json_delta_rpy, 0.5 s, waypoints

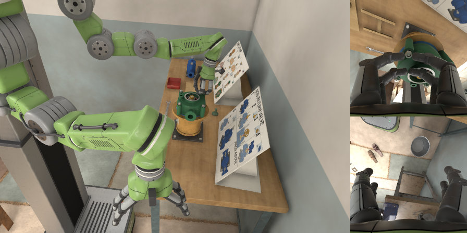R 446 -359 307, 0 -1 -100, 96 28 0, 126, tips 18 -82 142, 18 82 142, -18 82 142, -18 -82 142. L 556 336 218, -17 -6 -98, 34 -94 -1, 13, tips 19 13 130, 18 -15 130, -18 -9 130, -18 9 130. Base. Camera 511 -654 836, -6 78 -62, 99 11 5

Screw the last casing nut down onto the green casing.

{"right": {"position": {"x": -0.7, "y": -0.1, "z": 0.2}, "thumb": {"thumb_x": 0.0, "thumb_y": -0.5, "thumb_z": -0.5}, "index": {"index_x": 0.0, "index_y": -0.2, "index_z": 0.1}, "middle": {"middle_x": 0.0, "middle_y": -0.1, "middle_z": 0.1}, "ring": {"ring_x": 0.0, "ring_y": 0.0, "ring_z": 0.1}}, "left": {"position": {"x": 15.2, "y": -11.8, "z": 1.0}, "rotation": {"roll": -0.6, "pitch": 0.3, "yaw": 66.5}, "grip": 0.13, "thumb": {"thumb_x": 0.0, "thumb_y": 2.9, "thumb_z": 0.0}, "index": {"index_x": 0.0, "index_y": -1.5, "index_z": 0.0}, "middle": {"middle_x": 0.0, "middle_y": -6.0, "middle_z": 0.0}, "ring": {"ring_x": 0.0, "ring_y": 6.5, "ring_z": 0.0}}}
